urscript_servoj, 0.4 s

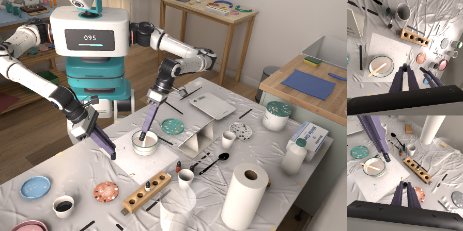R joints 94 12 -103 69 -63 49 -34, 562 94 157, 9 57 -82, 99 -15 0, 14. L joints 65 63 -56 112 -93 80 -69, 481 227 185, 25 -35 -90, 86 -34 37, 14. Torso joints 338. Base. Camera 1345 175 903, -79 14 -60, 12 99 8
servoj([1.6406, 0.2090, -1.8026, 1.2046, -1.0968, 0.8572, -0.5891]) # right
rq_move(227) # right
servoj([1.1320, 1.0923, -0.9769, 1.9544, -1.6162, 1.3904, -1.1997]) # left
rq_move(227) # left
set_torso([0.338])
set_base([0.000, 0.000, 0.0000])

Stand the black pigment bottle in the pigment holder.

servoj([1.6422, 0.2142, -1.8035, 1.2131, -1.0990, 0.8519, -0.5856]) # right
rq_move(237) # right
servoj([1.1339, 1.0900, -0.9772, 1.9564, -1.6176, 1.3933, -1.1959]) # left
rq_move(235) # left
set_base([0.023, 0.002, 0.1771])
